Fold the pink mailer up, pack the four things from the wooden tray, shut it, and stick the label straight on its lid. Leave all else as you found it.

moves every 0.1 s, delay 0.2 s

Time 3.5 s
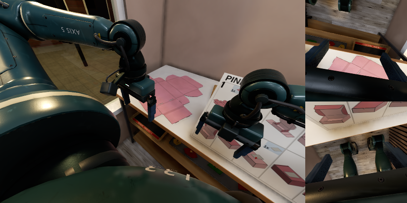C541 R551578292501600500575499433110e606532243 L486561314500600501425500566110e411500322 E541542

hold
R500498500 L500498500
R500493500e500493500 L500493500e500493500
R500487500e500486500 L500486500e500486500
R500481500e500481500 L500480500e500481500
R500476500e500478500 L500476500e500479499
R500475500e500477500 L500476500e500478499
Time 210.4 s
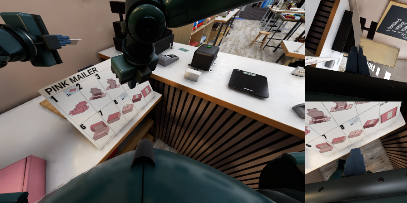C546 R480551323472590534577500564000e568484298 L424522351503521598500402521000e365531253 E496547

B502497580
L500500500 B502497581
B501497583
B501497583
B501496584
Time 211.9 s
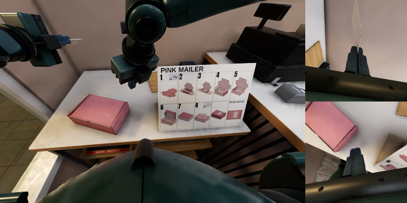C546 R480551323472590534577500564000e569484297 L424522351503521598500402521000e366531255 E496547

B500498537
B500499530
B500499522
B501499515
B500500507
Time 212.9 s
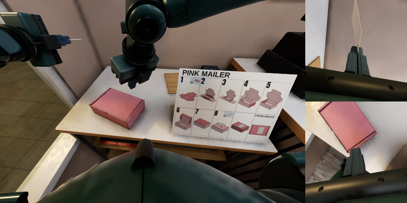C546 R480551323472590534577500564000e568484299 L424522351503521598500402521000e365531253 E496547

R501503500500501500500 L507493505505504498500
R503505501500502500500 L516484512511509495500
R504507501500503500500 L525477515516514492500
R504509501500503500500 L530474514520518492500
R504510502500504500500 L532477509520520493500
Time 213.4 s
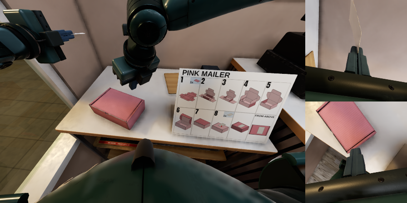C546 R481553323473590535579500561000e568484299 L432514356519502598494400503000e366533255 E496547

R505511502500505500500 L530483503518521494500
R506513502500505500500 L528491497516522496500
R506514503500504500500 L527499493514523498500
R505514504500504500500 L524510490512522501500
R504514505500504500500 L520520487509521504500
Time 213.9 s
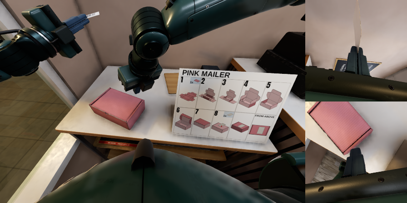C546 R484559324476590537584500555000e568485300 L446509356552474581484404479000e367542259 E496547

R503514506500503499500e495502502 L516530485506520506500
R502514506500502499500e495502503 L514539483503520508500
R501512507500502500500e497504504 L510547483500518510500
R501513508e497506505 L506552483497516511500
R501513508500501500500 L502554484495514512500
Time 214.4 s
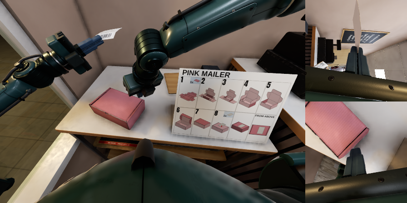C546 R486567327478590538586500550000e566487301 L455527348581477554488403477000e371559257 E496547

R500512507 L498554484493512512500
R500512507500501500500 L495556484491511512500
R500511507 L493555484490509512500
R501510506 L491554483489508512500
R501509505 L490551482489507511500
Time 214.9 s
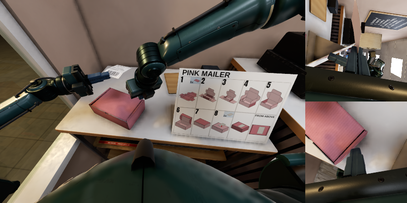C546 R486573332479590538587500549000e564491304 L453557339593502537506400492000e369558252 E496547

R500507505 L490541485491505509500
R499506504500501500500 L492529488493504507500
L496516494496502504500
L499505498
hold
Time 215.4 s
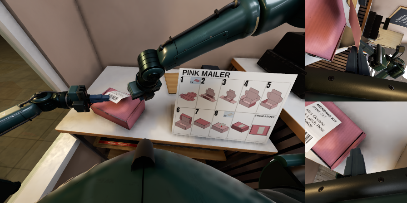C546 R486577334479590538588500548000e563493306 L449577332594521527520402506000e367556249 E496547

hold
hold
hold
R501499500
hold
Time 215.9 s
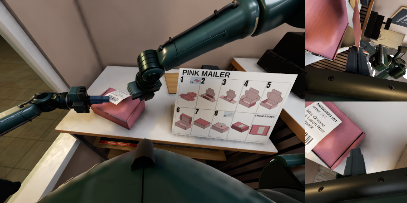C546 R486577334479590538588500548000e563493306 L449577332594521527520402506000e367555249 E496547

hold
hold
L500510500
L499520499
L499521498
L499516499
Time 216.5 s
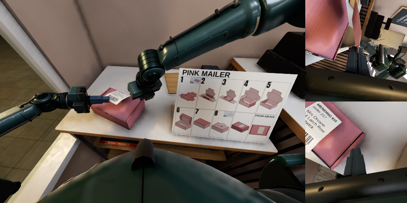C546 R486576334479590538588500548000e563493306 L449581331594521527520402506000e368557249 E496547

L500513499
L501512499
L500507500
hold
L500500500
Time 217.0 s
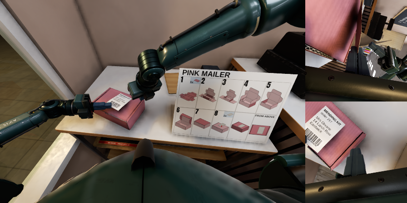C546 R486576334479590538588500548000e563493306 L449587331594521527520402506000e369560249 E496547

hold
R498500501
R488503507
R477506514e478507507
R467508521e469511508
R461509524
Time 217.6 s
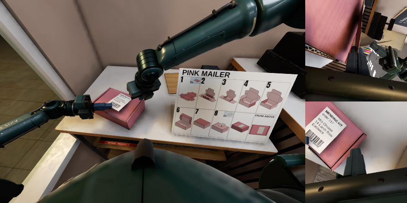C546 R483577336479590538588500548000e558495308 L449588331594521527520402506000e369560249 E496547

R462509524
R465511522
R476516516
R487521509
R495521505e491511502
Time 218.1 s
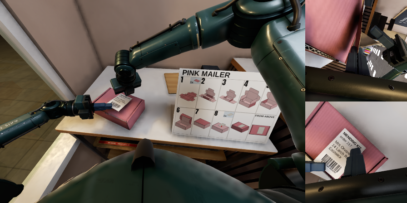C546 R464583348480590538588499548000e541506312 L449588331594521527520402506000e369560249 E496547

R499518502500500501500
R500514501
R500512500 L500500500500500500514
L500499500500500500512
R501509499 L500498500
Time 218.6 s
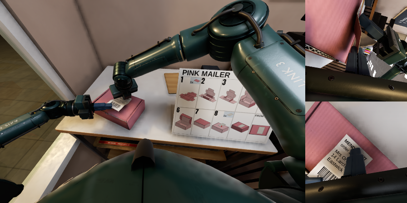C546 R461592350479590539588500548000e538510313 L449588331594521527520402506002e369560249 E496547

L501497501
L498497501
L489499498
L480500496
L475498494
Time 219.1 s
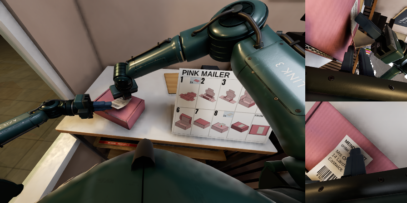C546 R461592350478589539588500548000e538510313 L447586331594521527520402506012e368559248 E496547

R500508499 L475494493500500500538
R500502499 L472486491
R499496496 L468478489
R495492487 L470475489
R491492480 L475478490
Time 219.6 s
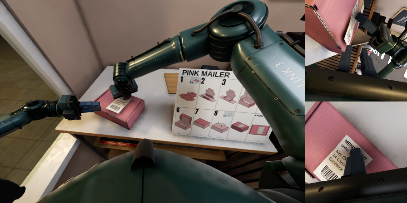C546 R462592350479590539588500548000e539510312 L434582326594521527520402506029e364548240 E496547

R490499480e489493495 L485487495
R493507486e489497496 L495496499
R496512492
R499512497
R499508499
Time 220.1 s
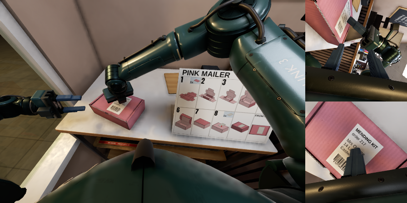C546 R458591341479590538588500548000e534508311 L425574323594521527520402506050e363542237 E496547

R499507499
R499501498
R498495496
R494491488
R491491480
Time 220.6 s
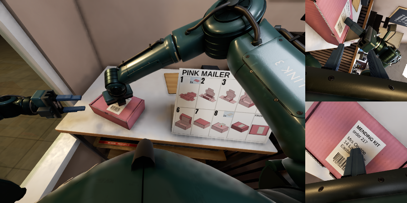C546 R457591340479590538588500548000e534507310 L425574323594521527520402506050e363542237 E496547

R491499480
R492507485
R496512492
R499512496
R500507499
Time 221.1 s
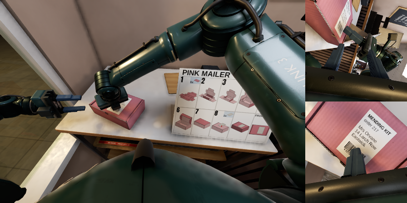C546 R453591332479590538588500548000e530507309 L425574323594521527520402506050e363542237 E496547

R500507499
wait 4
L499501501
hold
hold
L500501500
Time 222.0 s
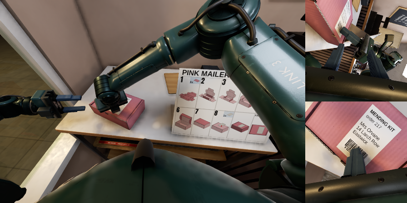C546 R453592332479589539588500548000e530507309 L425574323594521527520402506050e363542237 E496547

hold
R500505499
R500495499
R503484499499500500540
R513474501500500500540
R525473501500500500540
R533474500500500500540
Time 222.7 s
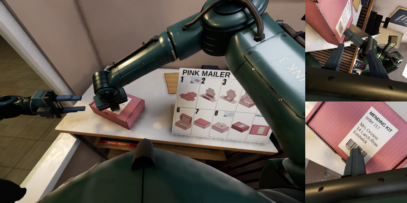C546 R455586332479590539588500548000e534504309 L425574323594521527520402506050e363542237 E496547

R538475500500500500540
R540475500500500500540e542479494
R540476500500500499540
R534479499500500499532
R527483499
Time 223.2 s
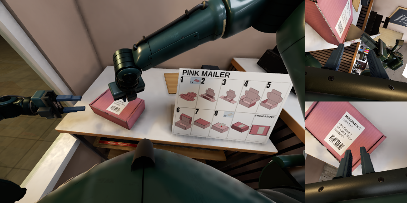C546 R477571331479590539588500548032e555493307 L425574323594521527520402506050e363542237 E496547

R516491500
hold
hold
R499500501
hold
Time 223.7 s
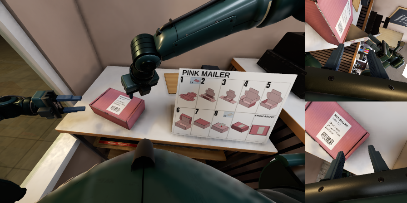C546 R483568331479590539588500548050e564491305 L425574323594521527520402506050e363542237 E496547

R500500500
hold
hold
hold
hold
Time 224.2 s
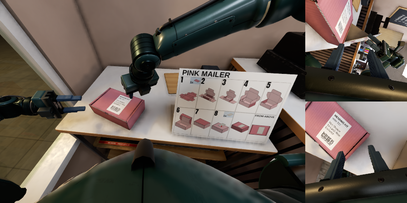C546 R483568331479590539588500548050e563491305 L425574323594521527520402506050e363542237 E496547

hold
hold
hold
hold
hold
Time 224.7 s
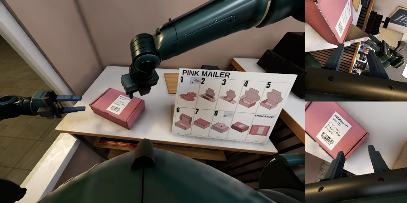C546 R483568331479590539588500548050e563491305 L425574323594521527520402506050e363542237 E496547

done
